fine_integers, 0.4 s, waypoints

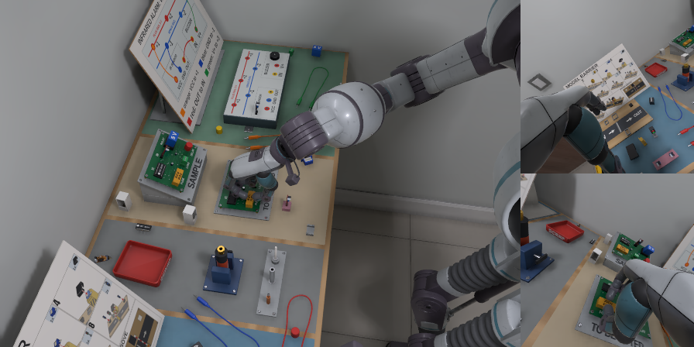R 581 -64 22, 1 5 -100, 100 -3 0, 2, tips 24 41 133, 27 72 136, 9 55 79. L 432 517 257, 0 0 -100, -100 0 0, 119, tips 21 13 152, 30 -130 154, 6 -130 154. Base. Camera 365 715 1091, 15 -62 -77, -97 -23 0
58127,-6375,2227,-22277,-21710,-570,234,2403,4090,13324,2698,7192,13572,884,5536,7861,43248,51710,25720,22211,-22216,13,11900,2137,1349,15194,2990,-12958,15360,575,-13010,15448,0,0,0

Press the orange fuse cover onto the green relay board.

58117,-6379,2027,-22281,-21681,-484,371,2409,3997,13330,2710,7295,13578,881,5538,7850,43407,51680,25757,22211,-22216,6,11900,2137,1349,15195,2990,-12958,15360,575,-13009,15448,-4,-25,0
